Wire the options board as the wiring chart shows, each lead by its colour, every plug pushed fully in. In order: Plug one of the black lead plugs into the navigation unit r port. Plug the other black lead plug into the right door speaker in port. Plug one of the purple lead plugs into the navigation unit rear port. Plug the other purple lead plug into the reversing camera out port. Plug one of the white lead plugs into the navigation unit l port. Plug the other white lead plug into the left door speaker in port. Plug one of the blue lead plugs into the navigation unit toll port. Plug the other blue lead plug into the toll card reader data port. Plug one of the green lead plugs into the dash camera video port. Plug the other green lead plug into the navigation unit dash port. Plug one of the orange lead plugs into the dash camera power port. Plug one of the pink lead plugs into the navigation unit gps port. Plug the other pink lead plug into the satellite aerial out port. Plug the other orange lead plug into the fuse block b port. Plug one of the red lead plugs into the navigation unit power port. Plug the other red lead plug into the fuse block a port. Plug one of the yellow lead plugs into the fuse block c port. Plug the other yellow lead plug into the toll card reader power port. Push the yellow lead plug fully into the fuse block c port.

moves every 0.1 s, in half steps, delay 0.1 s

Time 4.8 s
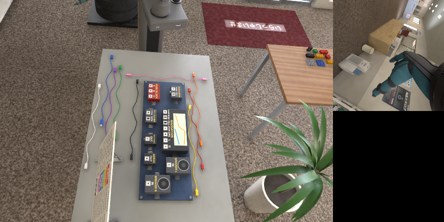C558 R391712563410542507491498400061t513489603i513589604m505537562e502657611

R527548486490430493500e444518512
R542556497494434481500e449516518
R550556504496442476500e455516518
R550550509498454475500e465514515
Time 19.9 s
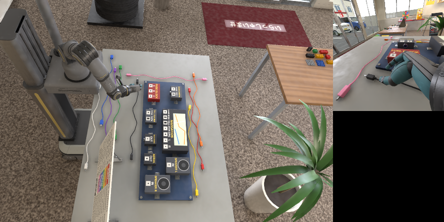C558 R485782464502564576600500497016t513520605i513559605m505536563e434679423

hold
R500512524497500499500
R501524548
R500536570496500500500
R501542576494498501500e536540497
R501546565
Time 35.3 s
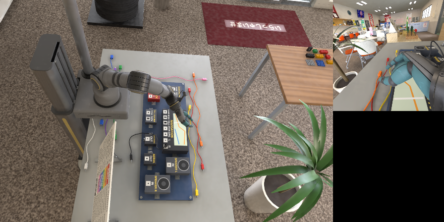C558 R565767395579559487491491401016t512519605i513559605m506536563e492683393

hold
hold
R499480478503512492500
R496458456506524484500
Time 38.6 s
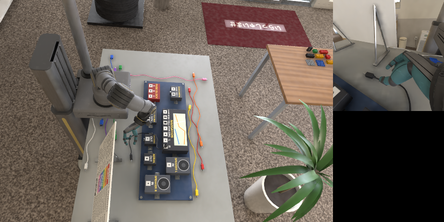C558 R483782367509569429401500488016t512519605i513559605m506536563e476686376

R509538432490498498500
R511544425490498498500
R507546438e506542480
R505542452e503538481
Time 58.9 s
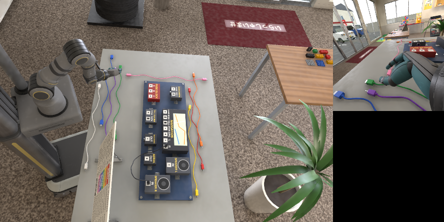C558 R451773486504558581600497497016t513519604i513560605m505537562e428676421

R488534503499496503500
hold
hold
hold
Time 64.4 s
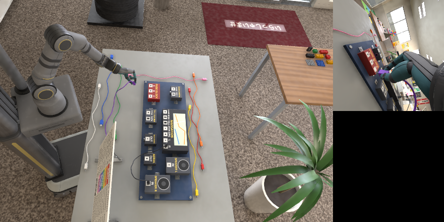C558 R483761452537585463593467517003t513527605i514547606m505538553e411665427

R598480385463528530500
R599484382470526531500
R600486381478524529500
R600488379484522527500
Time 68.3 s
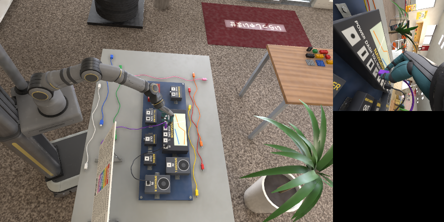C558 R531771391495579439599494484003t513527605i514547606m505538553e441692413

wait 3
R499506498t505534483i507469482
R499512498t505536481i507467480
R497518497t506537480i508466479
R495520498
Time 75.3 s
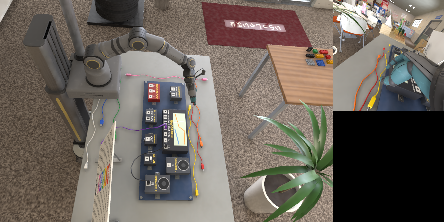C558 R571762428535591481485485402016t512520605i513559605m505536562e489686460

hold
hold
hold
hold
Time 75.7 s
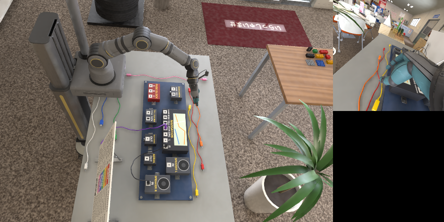C558 R575762426535591480481485403016t512520605i513559605m505536562e492685461

R500500500
hold
hold
hold
R474496485501512497500
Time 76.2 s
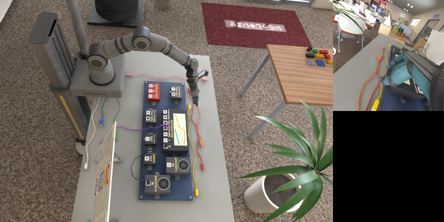C558 R574762426535591480482485403016t512520605i513559605m505536562e492685461

R448494471503524492500
R413490451504538489500
R392488439504548485500
R376486432503556483500
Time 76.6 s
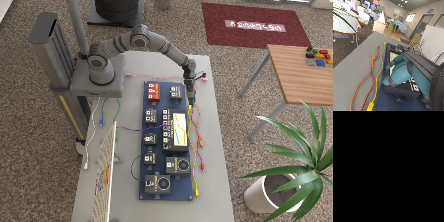C558 R567761422536590477470488405016t512520605i513559605m505536562e490682460

R369488431501560482500
R364490435500562480500
R361492437498564481500
R360494442496566480500
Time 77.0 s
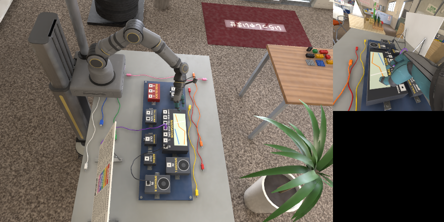C558 R550760413537588468446492416016t512520605i513559605m505536562e484674458

R358496445494566481500
R357500449490566483500
R357502454488566483500
R357504458486566484500
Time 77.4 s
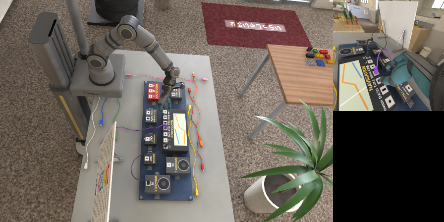C558 R527759404532582453419498441016t512520605i513559605m505536562e478669456

R356506461485566485500
R356510465482564488500
R355516470481564491500
R357520474480564494500
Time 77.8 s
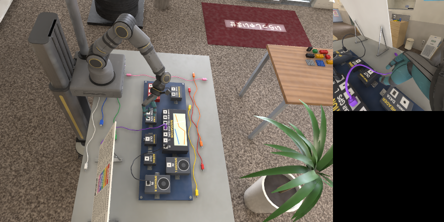C558 R505760398520576438404502471016t512520605i513559605m505537562e474666455

R357526474479566496500e515512489
R360532475478566501500
R363538473480566504500
R367544471481566506500
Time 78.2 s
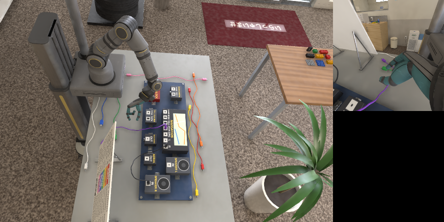C558 R483764394499568427400503504016t512520605i513559605m505536562e475667453

R370550468484564507500
R376560463486564508500
R388568460490558507500
R417574467493544505500
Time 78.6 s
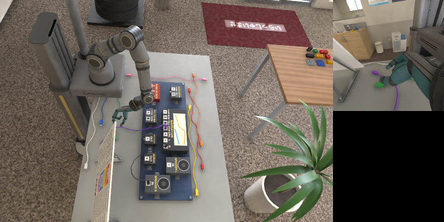C558 R463771389472561426407501536016t512520605i513559605m505537562e481674447

R449572479497528503500
R475554489
R492532497500506500500
R497514499
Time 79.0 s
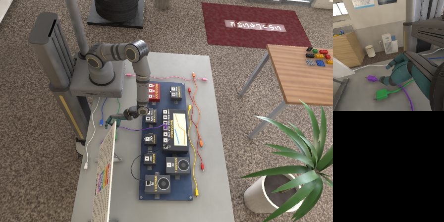C558 R454781385459559430414500551016t512520605i513559605m505536562e487685438

hold
hold
hold
hold
R490510478500496500500
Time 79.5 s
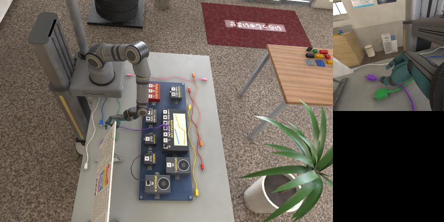C558 R454782385459559430414500551016t512520605i513559605m505537562e488686438

R476522456500492500500
R465536437502490499500
R461542432502490499500
R468546442502492499500
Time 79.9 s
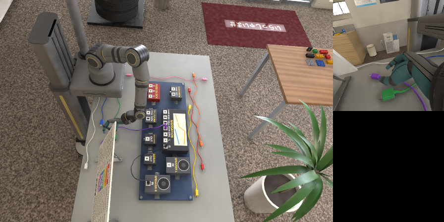C558 R451785379461559429412500548016t512520605i513559605m505536562e488689435

R475542459
R485532476
hold
R498508495
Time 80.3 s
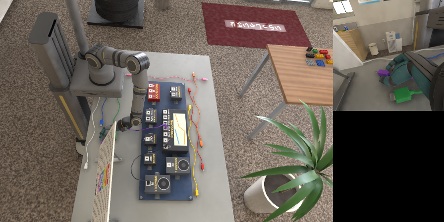C558 R447792373463560429411500546016t512520605i513559605m505536562e489695430

Rt501504500i500498500
Rt500506500i500496500
Ri500496500
Rt499505500i500495500
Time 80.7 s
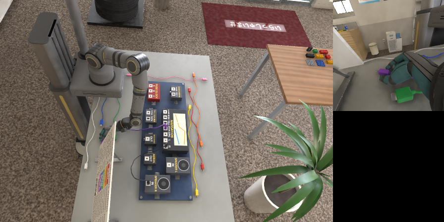C558 R447792373463560429411500546013t514522605i513558605m505536562e489696429

Rt499505500i500495500
Rt499505500i500495500
Rt499505500i500495500
hold
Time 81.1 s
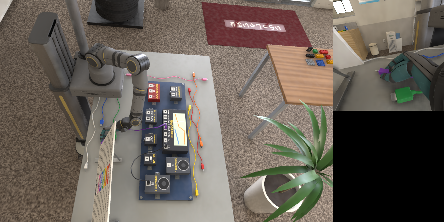C558 R447792373463560429411500546004t514528605i513553606m505537562e489696429

Rt500510496i502490496m500500499
Rt501520492i503481492m500500497
Rt502523489i504478490
Rt501516494i503486495m500500497
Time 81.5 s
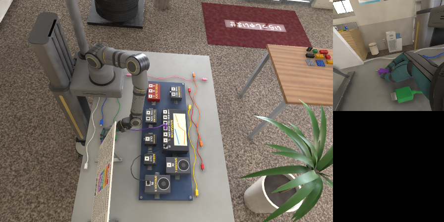C558 R447792372463560429411500546002t514529605i513550605m505537561e489696429

Rt500511496i502489496m500500497
hold
Rm500500497
hold
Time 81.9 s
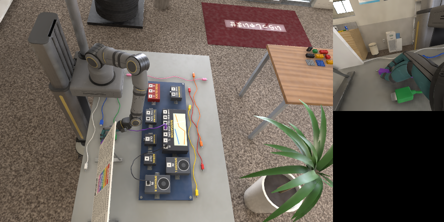C558 R447792373463560429411500546002t514530604i513551605m505537557e489696429

hold
R500474500m500500498
R501446502e489456520
R501418508503496501500
R505404522506492504500m500501499
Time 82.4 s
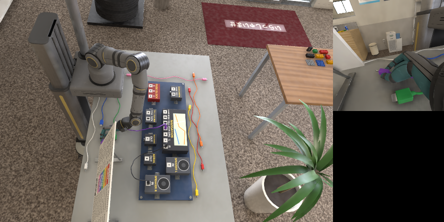C558 R447790372464560429411500546002t513529604i513551605m506537554e489694430

R514404546516478511500
R525410572525464517500t501513495i502488495m500501499
R536422582532452523500t501516494i502485494
R545434581537448525500t502518493i503483493
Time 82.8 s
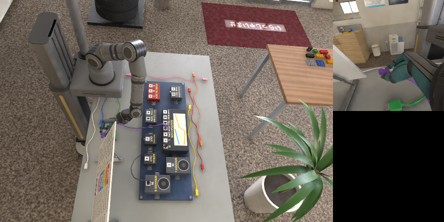C558 R448776378468563429407495538002t513529604i513551605m506538553e484681438

R550444570540446526500t502521492i504480492
R556450556543446527500t502523490i504478490
R561456543543448529500t503525488i505476488
R566462530544450531500
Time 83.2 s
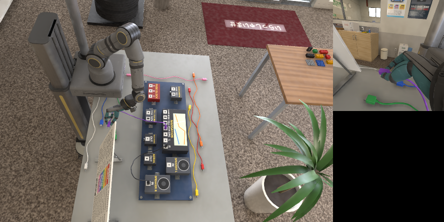C558 R455768388477572434403480512002t514530604i513551605m506538553e476669448

R570468519547454532500
R574472509550456533500t502521490i504478490
R576476499552460534500t501513495i503485495
R578482489554462533500t501510496i502489496
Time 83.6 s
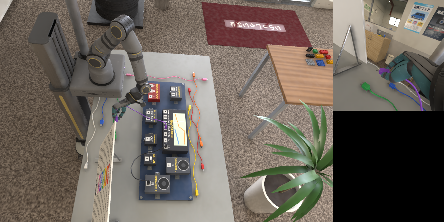C558 R466762394480584449409465478001t514531604i513551605m506538553e471665451

R579486480555466535500
R581490475557466534500t501511497
R580494469558468533500
R580496464558468533500t501514495i501486495
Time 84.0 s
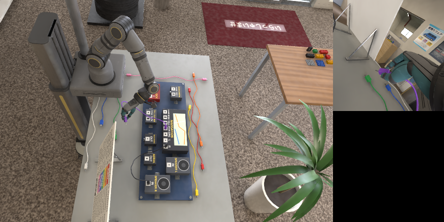C558 R477760392472591470422460451003t514529604i514551605m506538553e471665450

R580500458559468531500t502517494i502484494
R579502456559468529500t502520492i503482493
R577506453560466528500t502522491i504479491
R578508450560464526500t503524489i505477489
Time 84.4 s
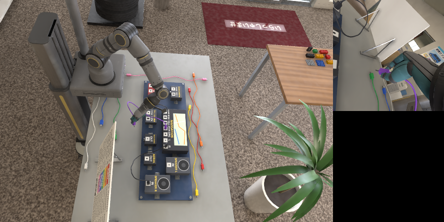C558 R489759387460591492438467429002t514530604i513551605m506538553e476670444

R578512444561464523500t503525488i505476488
R579516441559464520500
R568532446550468515500
R555550456540472511500
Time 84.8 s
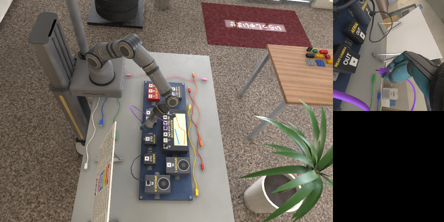C558 R500761380448585512456485412001t514531604i513551605m506538553e481679436

R534562472525482507500
R518564486
R508548494
R503528497502498499500t501517493i503482492
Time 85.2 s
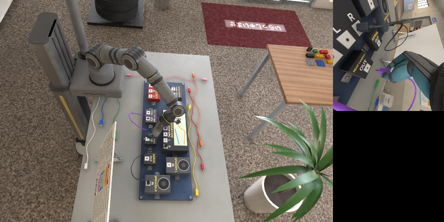C558 R506768375442579520467499406001t514531604i513551605m506538553e486689430

Rt501510496i502489496
hold
hold
hold
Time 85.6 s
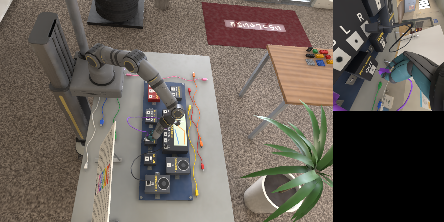C558 R507772374442579520468500405002t514530604i513551605m506538553e486691429

hold
hold
hold
R499504503499500507500
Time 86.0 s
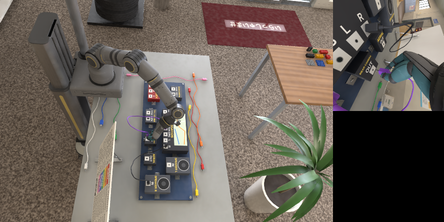C558 R507772374442579520468500405002t514530604i513551605m506538553e486691429

R499510503499500512500
R501512502499500512500
R501510502
R500510500
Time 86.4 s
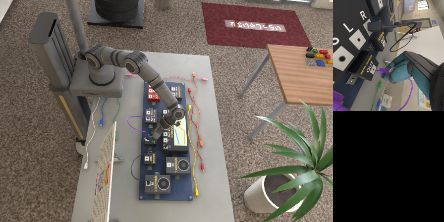C558 R507773375439577520468498405002t514530604i513551605m506538553e487693429

R500508500
R500510500
R500508500
R500506500
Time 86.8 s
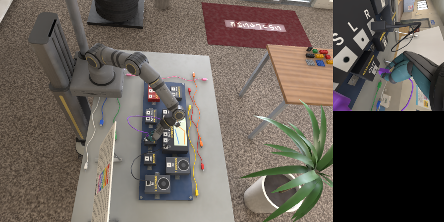C558 R507774375438576519468498405002t514530604i513551605m506538553e488695429

hold
R500502500
hold
hold
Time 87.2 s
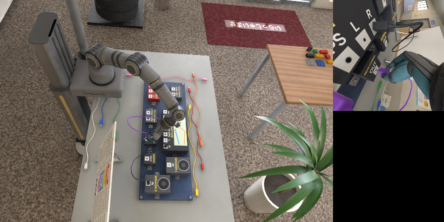C558 R507775375438576519468498405002t514530604i513551605m506538553e488695429

hold
R501506502t501514496i502486495
R501512502t501516495i503484494
R504516505t502520493i504480492
R504520505t503522490i504477489
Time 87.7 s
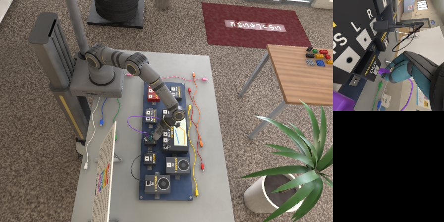C558 R507775375438576519468498405002t513530604i513551605m506538553e488696429

R503522507t504525488i505474487
R503522507t504528486i506471485
R501522508t505530484i507468482
R502522505
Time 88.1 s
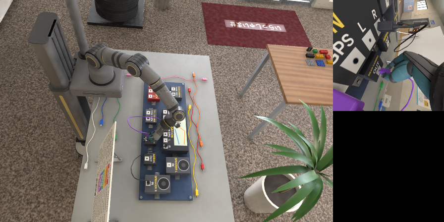C558 R507777375438576519467497406001t513531604i513551605m506538553e489697428

Rt507528485i507468482
hold
hold
hold
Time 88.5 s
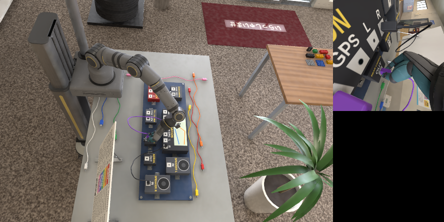C558 R507778375438576519467497405000t511532603i513552605m506538553e489698428

hold
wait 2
R502506504t504515494i503482493
R501504502t500499500i500499500
R500502500i500501500
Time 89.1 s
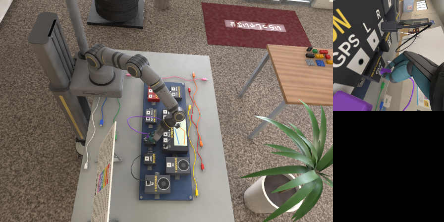C558 R507778375438576519468497405001t511532603i513553605m506538553e489698428

R500502500t500498500i500501500
Rt500498500i500501500
Rt500497500i500501500
Ri500502499
hold
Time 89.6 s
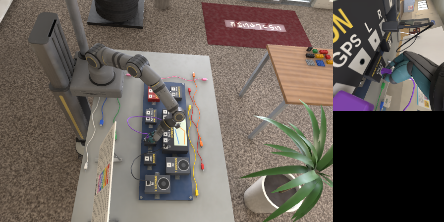C558 R507779375438576519468498405005t511529604i512556606m506538553e489698428

Ri500501500
R502496499t501497500i500499500m500499504
R517480495t501496500i500498500m500500505
R535460489t501497501m500500505
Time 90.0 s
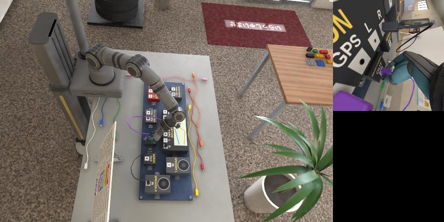C558 R507779375438576519468498405008t511526604i512557605m506537555e489698428

R552438488496496502500t501498501m500498504e509512511
R560420493493490503500t501495501i500503500m500499504e513506520
R563400509483478505500m500499503
R564384526471466508500
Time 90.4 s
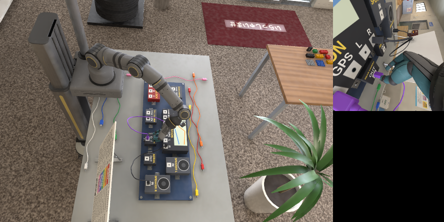C558 R514770373437576516470496405012t512522605i513557605m506536560e490699429

R562374542464454512500m500500502
R560372552457448512500
R558376557456444513500
R558384562455442511500
